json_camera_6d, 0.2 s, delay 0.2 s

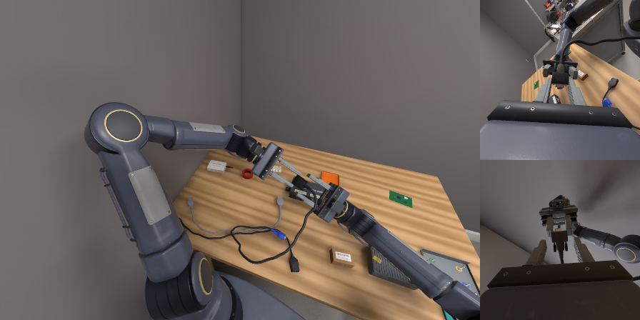R 199 80 561, -83 -54 -13, -55 83 6, 55. L 165 56 573, 83 55 -5, -55 83 6, 33. Camera 734, 0 -71 -70
{"right": {"position": [0.199, 0.080, 0.561], "rotation": [-0.081, -0.120, 0.989, -0.550, 0.834, 0.056], "gripper": 0.055}, "left": {"position": [0.165, 0.056, 0.573], "rotation": [-0.071, 0.024, -0.997, -0.550, 0.833, 0.059], "gripper": 0.033}}

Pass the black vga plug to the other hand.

{"right": {"position": [0.188, 0.073, 0.560], "rotation": [-0.075, -0.119, 0.990, -0.554, 0.830, 0.058], "gripper": 0.055}, "left": {"position": [0.165, 0.056, 0.573], "rotation": [-0.071, 0.023, -0.997, -0.550, 0.833, 0.058], "gripper": 0.021}}
